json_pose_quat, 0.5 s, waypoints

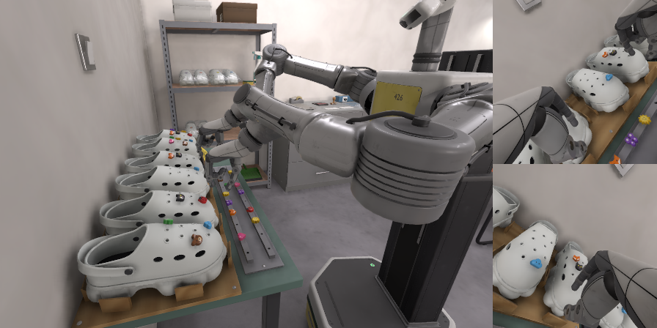R 703 -109 119, 22 -11 -97, 97 -2 22, 15, tips 15 29 134, 17 73 136, 7 47 80, -11 43 71. L 641 127 117, 14 -4 -99, -98 11 -14, 16, tips 15 -28 134, 17 -73 135, 7 -47 80, -11 -43 71. Camera 586 732 430, -3 -92 -39, -100 3 -1
{"right": {"position": [0.703, -0.109, 0.119], "rotation": [0.116, 0.711, 0.692, 0.041], "gripper": 0.015, "thumb": [0.015, 0.029, 0.134], "index": [0.017, 0.073, 0.136], "middle": [0.007, 0.047, 0.080], "ring": [-0.011, 0.043, 0.071]}, "left": {"position": [0.641, 0.127, 0.117], "rotation": [0.037, -0.664, 0.744, -0.062], "gripper": 0.016, "thumb": [0.015, -0.028, 0.134], "index": [0.017, -0.073, 0.135], "middle": [0.007, -0.047, 0.080], "ring": [-0.011, -0.043, 0.071]}}

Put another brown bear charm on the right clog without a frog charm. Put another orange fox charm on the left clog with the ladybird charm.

{"right": {"position": [0.663, -0.117, 0.054], "rotation": [0.010, 0.626, 0.780, 0.011], "index": [0.016, 0.072, 0.136]}, "left": {"position": [0.612, 0.102, 0.053], "rotation": [0.006, -0.591, 0.807, -0.008], "index": [0.016, -0.072, 0.135], "middle": [0.006, -0.047, 0.080]}}
